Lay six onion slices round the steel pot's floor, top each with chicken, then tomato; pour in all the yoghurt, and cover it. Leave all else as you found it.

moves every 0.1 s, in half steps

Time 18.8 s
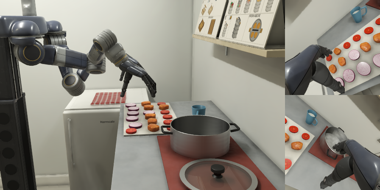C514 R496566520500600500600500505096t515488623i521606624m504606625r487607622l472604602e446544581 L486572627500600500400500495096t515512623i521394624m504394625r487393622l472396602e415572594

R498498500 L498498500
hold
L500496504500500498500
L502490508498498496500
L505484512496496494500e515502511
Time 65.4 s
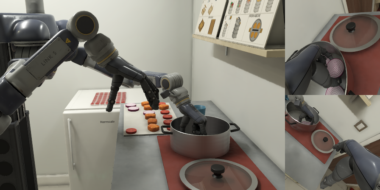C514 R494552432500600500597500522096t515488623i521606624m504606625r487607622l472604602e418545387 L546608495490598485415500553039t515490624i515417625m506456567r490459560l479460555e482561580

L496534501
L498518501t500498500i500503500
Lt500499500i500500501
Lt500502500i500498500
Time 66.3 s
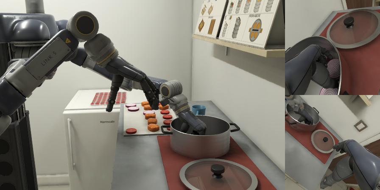C514 R494552432500600500597500522096t515488623i521606624m504606625r487607622l472604602e418545387 L546613494491598485415500553046t515495624i515412626m506456569r490459561l478460556e480563579

Lm500500505
Lm500500503r500500502l500500502
Lm500500502r500500502
Lm500500502r500500502l500500502
hold
Lr500501501
Lr500501501l501501501
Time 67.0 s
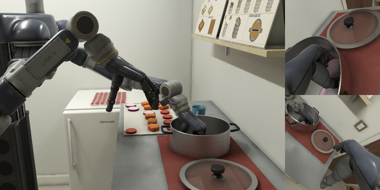C514 R494552432500600500597500522096t515488623i521606624m504606625r487607622l472604602e418545387 L546613494491598485415500553046t515495624i515412626m506456574r490460566l479461559e480563579

L497498503
hold
L497498503
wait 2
L499472504
L500442506
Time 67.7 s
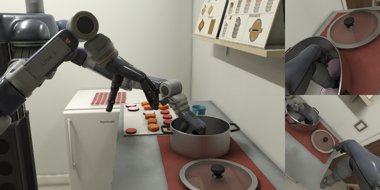C514 R494552432500600500597500522096t515488623i521606624m504606625r487607622l472604602e418545387 L545612495490598485415500553046t515495624i515412626m506456574r490460566l479461560e481563580

L503416511e518462511
L506404518t500503500i500497500e521452514
L507398529502498501500
L502406542504494501500
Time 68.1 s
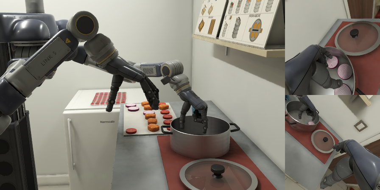C514 R494552432500600500597500522096t515488623i521606624m504606625r487607622l472604602e418545387 L547591498491599486415500553049t515497624i515410626m506456574r490460566l479461560e484554583

L489440567508486500500
L474476590512480501500e482492561
L468498601514476502500e472500567
L467504603514474502500e469502564
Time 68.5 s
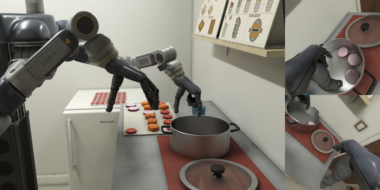C514 R494552432500600500597500522096t515488623i521606624m504606625r487607622l472604602e418545387 L543583516492599492408496540050t515498624i515409626m506456574r490460566l479461560e481551595

L467508603514474502500e466504559
L467508603514474502500e463504556
L466508601514474502500e460506552
L462510600516476502500e458504549
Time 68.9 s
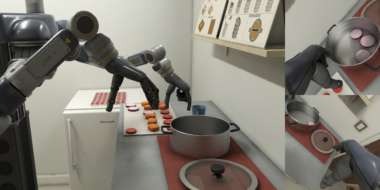C514 R494552432500600500597500522096t515488623i521606624m504606625r487607622l472604602e418545387 L536585538492600500402492520050t515498624i515409626m506456574r490460566l479461560e472552608

L458510599516476502500e456504549
L456512596514474502500e453504548
L451516593514476502500e447508544
L447518592514476502500e442510541
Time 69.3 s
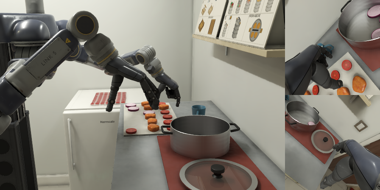C514 R494552432500600500597500522096t515488623i521606624m504606625r487607622l472604602e418545387 L526588560491599510400490501050t515498624i515409626m506456574r490460566l479461560e461554618

L447518592514476502500e440508538
L448518590514476502500e439508536
L446518589514476502500e436506533
L446518589514476502500e432504530
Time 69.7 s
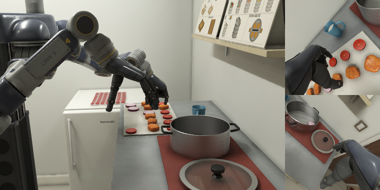C514 R494552432500600500597500522096t515488623i521606624m504606625r487607622l472604602e418545387 L515592580487598517402491482050t515498624i515409626m506456574r490460566l479461560e447556626

L448518590514476502500e431502528
L445520591514476502500e428502523
L446518589515476500500e424500522
L448518590515476500500e426498516
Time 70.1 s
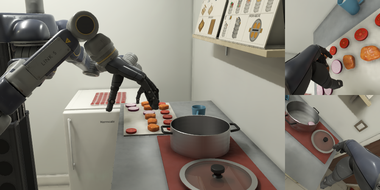C514 R494552432500600500597500522096t515488623i521606624m504606625r487607622l472604602e418545387 L504595597484596524406493466050t515498624i515409626m506456574r490460566l479461560e430556631

L448518590514476502500e429498511
L448518590512476501500e430496507
L448518590512476501500e431494503
L449518586514478502500e438492500
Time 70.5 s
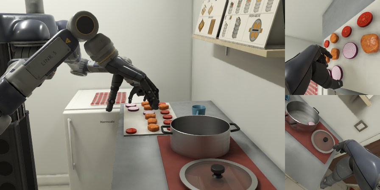C514 R494552432500600500597500522096t515488623i521606624m504606625r487607622l472604602e418545387 L491600619478593530416497447050t515498624i515409626m506456574r490460566l479461560e414556633

L460514568512482501500e455494499
L471510548508488500500e469496498
L485504525504494501500
hold
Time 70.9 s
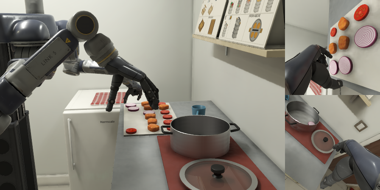C514 R494552432500600500597500522096t515488623i521606624m504606625r487607622l472604602e418545387 L485602631474591533421500439050t515498624i515409626m506456574r490460566l479461560e406555632

L498498499
hold
hold
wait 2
L499500498
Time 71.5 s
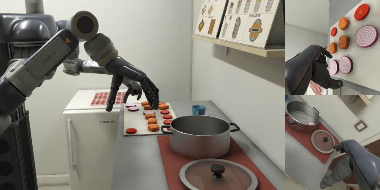C514 R494552432500600500597500522096t515488623i521606624m504606625r487607622l472604602e418545387 L485602631474590533421500438050t515498624i515409626m506456574r490460566l479461560e406554632

hold
hold
hold
L505516503
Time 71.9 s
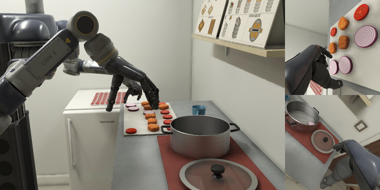C514 R494552432500600500597500522096t515488623i521606624m504606625r487607622l472604602e418545387 L485603630474590533421500439050t515498624i515409626m506456574r490460566l479461560e406555632

L511534507501500498500
L507544506
L503542503t500496500i500502500
L500534500t500495500i500503500
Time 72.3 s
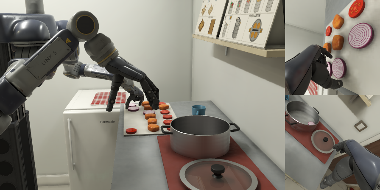C514 R494552432500600500597500522096t515488623i521606624m504606625r487607622l472604602e418545387 L487611632474591534421500438049t515497624i515410626m506456574r490460566l479461560e407558631

L498524499i500503500
Lt500496500i500503500
L498502499t500496500i500503500
Lt500496500i500503500
Lt500496500i500504500
hold
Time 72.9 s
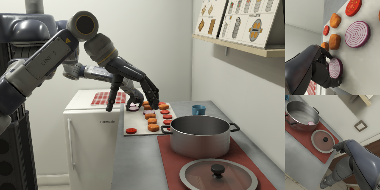C514 R494552432500600500597500522096t515488623i521606624m504606625r487607622l472604602e418545387 L487614631474591534421500438041t515491624i515415626m506456574r490460566l479461560e407560630

Lt501500500i500499500
Lt501496500i501503500m500500498r500500499l500500499
Lt501495500m500500497r500500497l500500497
Li500505500m500500497
Lt500495500m500500497r500500497
L498498501m500500497r500499497l501499498
L498492501m500500497l501499498
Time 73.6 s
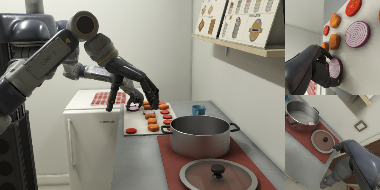C514 R494552432500600500597500522096t515488623i521606624m504606625r487607622l472604602e418545387 L487614631474591534421500439039t515490624i515416626m506456570r490460562l478461556e407559630

L498480499e503488505
L502458494e510480511
L508440484e524480512
L523444452500504500500e549494509
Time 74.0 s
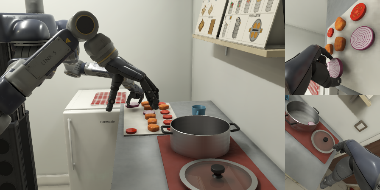C514 R494552432500600500597500522096t515488623i521606624m504606625r487607622l472604602e418545387 L488606630474591534421501438039t515490624i515416626m506456568r490459561l479460555e409556632

L538458423500506500500e580504502
L548470409500508500500e599510493
L549476405500508500500e608512482
L549480405500508500500e608512474
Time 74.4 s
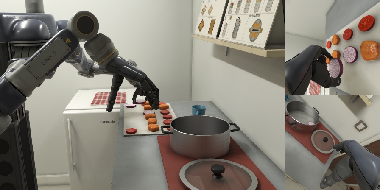C514 R494552432500600500597500522096t515488623i521606624m504606625r487607622l472604602e418545387 L498599612476591535418501443039t515490624i515416626m506456568r490459561l479460555e429558631

L549480405500508500500e608508464
L549478405500508500500e607502455
L549480405500508500500e604498449
L549480405500508500500e598494443
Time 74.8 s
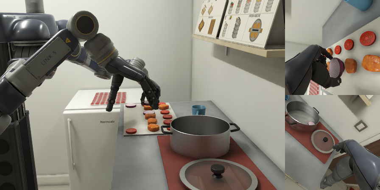C514 R494552432500600500597500522096t515488623i521606624m504606625r487607622l472604602e418545387 L509594591478591536415500448039t515490624i515416626m506456568r490459561l479460555e452559622

L550478403500508500500e591492435
L550478403500508500500e586484431
L549480405498508499500e580474430
L549478405498508499500e572470428
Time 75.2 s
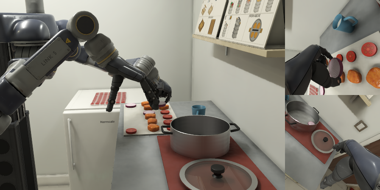C514 R494552432500600500597500522096t515488623i521606624m504606625r487607622l472604602e418545387 L520590573480590538412500452039t515490624i515416626m506456568r490459561l479460555e471555607

L549478407501508498500e564474421
L549482405501510498500e555476417
L549486405498510499500e547476415
L549492405498512499500e539478415
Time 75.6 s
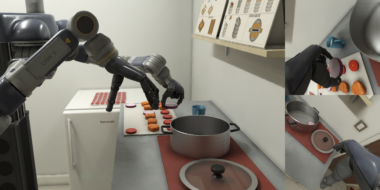C514 R494552432500600500597500522096t515488623i521606624m504606625r487607622l472604602e418545387 L533586549482590539409500459039t515490624i515416626m506456568r490459561l479460555e484549589

L549496405501512498500e531480413
L549500407501512498500e524480409
L546504411499514498500e516480413
L537504429499512498500
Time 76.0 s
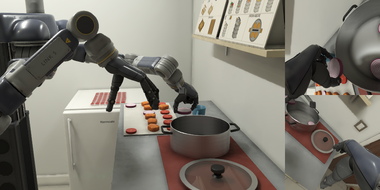C514 R494552432500600500597500522096t515488623i521606624m504606625r487607622l472604602e418545387 L544586528486590540405500467039t515490624i515416626m506456568r490459561l479460555e490545569

L525502451499508498500
L512500476
hold
hold
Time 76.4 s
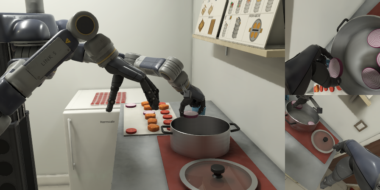C514 R494552432500600500597500522096t515488623i521606624m504606625r487607622l472604602e418545387 L548587521488591541404500471039t515490624i515416626m506456568r490459561l479460555e490543562

hold
hold
hold
hold
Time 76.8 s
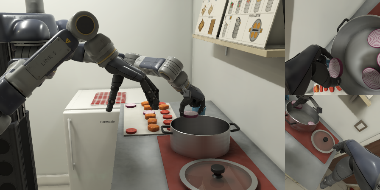C514 R494552432500600500597500522096t515488623i521606624m504606625r487607622l472604602e418545387 L548587521488591540404501471039t515490624i515416626m506456568r490459561l479460555e490543562

L497500503
hold
L499498504
hold
hold
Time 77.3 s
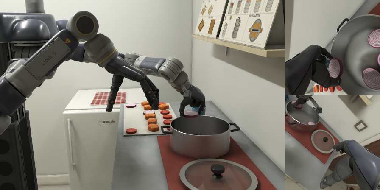C514 R494552432500600500597500522096t515488623i521606624m504606625r487607622l472604602e418545387 L548587522488591540404501471039t515490624i515416626m506456568r490459561l479460555e490543563

L495522505
L492550508
L491574512499502502500
L490586514
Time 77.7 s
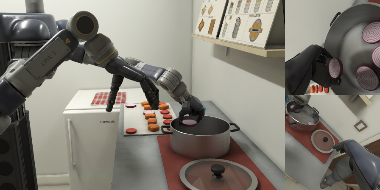C514 R494552432500600500597500522096t515488623i521606624m504606625r487607622l472604602e418545387 L547599523488591540404500472039t515490624i515416626m506456568r490459561l479460555e489549564

L491580512500500500500e489532503
L492562508
L495540505
L495526505t500496500m500500499r500499499
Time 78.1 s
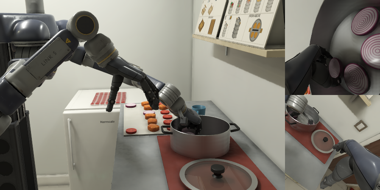C514 R494552432500600500597500522096t515488623i521606624m504606625r487607622l472604602e418545387 L546612525488591541404500471039t515490624i515416626m506456568r490459561l479460555e487555564

L497512503t500499500i500501500m500500499r500500499
Lt500501500i500499500m500500501r500501500
Lt500502500i500498500m500500501r500500501
Lt500503500i500497500
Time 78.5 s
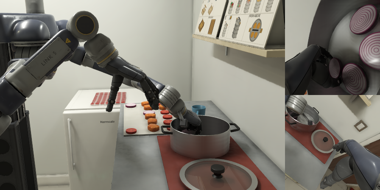C514 R494552432500600500597500522096t515488623i521606624m504606625r487607622l472604602e418545387 L546613525488591541404500471041t515491624i515414626m506456568r490459561l479460555e486556564

hold
Lt500503500m500500501r500500501l500500501
Lm500500503r500500502l500500502
Li500499500m500500504r500501503
Lm500500504r500501503l500500502
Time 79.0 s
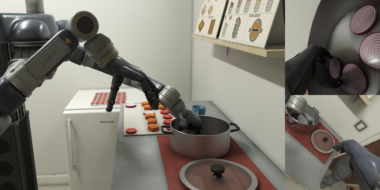C514 R494552432500600500597500522096t515488623i521606624m504606625r487607622l472604602e418545387 L546613525488591540404500471045t515494624i515412626m506456572r490460563l479460557e486555564

Lm500500503r500500502l500500502
Lr500500502
hold
L498494501l500501501
L500470500
L501442498
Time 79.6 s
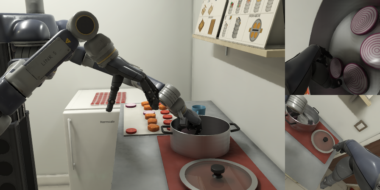C514 R494552432500600500597500522096t515488623i521606624m504606625r487607622l472604602e418545387 L546612525488591541404500471045t515495624i515412626m506456574r490460566l478461559e487555564

L504414493
L507398487t500503500i500497500e517450490
L501396498500498500500e517446496
L491408520500496500500e512458518
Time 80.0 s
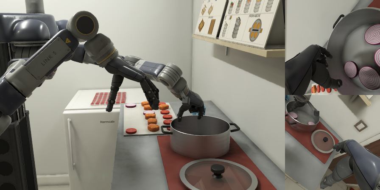C514 R494552432500600500597500522096t515488623i521606624m504606625r487607622l472604602e418545387 L547590523488591540404500471049t515496625i515410626m506456574r490460566l478461559e490545564

L474448559500492500500e501490554
L458490590500488500500e489514582
L450510605500486500500e480524592
L448512604499488502500
